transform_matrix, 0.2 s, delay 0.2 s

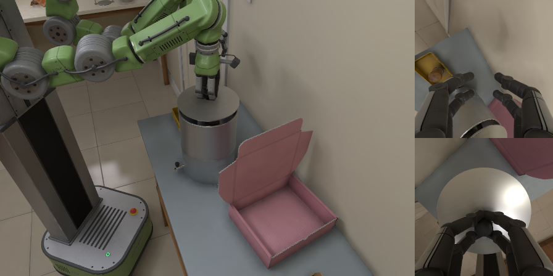R 580 102 321, 0 0 -100, 8 -100 0, 0, tips 20 -5 144, 18 6 145, -18 5 145, -18 -6 145. L 533 343 333, 45 15 -88, 88 8 46, 36, tips 19 26 146, 18 -26 147, -18 -26 146, -18 26 147. Base. Camera 832 -648 881, -24 69 -68, 95 32 -1
right matrix: 0.997 0.082 0.000 0.580 0.082 -0.997 0.005 0.102 0.000 -0.005 -1.000 0.321; gripper: 0.000; thumb: 0.020 -0.005 0.144; index: 0.018 0.006 0.145; middle: -0.018 0.005 0.145; ring: -0.018 -0.006 0.145
left matrix: -0.139 0.885 0.445 0.533 0.986 0.082 0.145 0.343 0.092 0.459 -0.884 0.333; gripper: 0.036; thumb: 0.019 0.026 0.146; index: 0.018 -0.026 0.147; middle: -0.018 -0.026 0.146; ring: -0.018 0.026 0.147
base: 0.000 0.000 0.000

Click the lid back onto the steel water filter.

right matrix: 0.997 0.083 0.000 0.579 0.083 -0.997 0.005 0.101 0.000 -0.005 -1.000 0.309; thumb: 0.019 0.016 0.131; index: 0.018 -0.027 0.122; middle: -0.018 -0.028 0.122; ring: -0.018 0.029 0.121
left matrix: -0.139 0.884 0.445 0.533 0.986 0.082 0.145 0.343 0.092 0.459 -0.883 0.334; gripper: 0.035; index: 0.018 -0.025 0.147; ring: -0.018 0.025 0.147
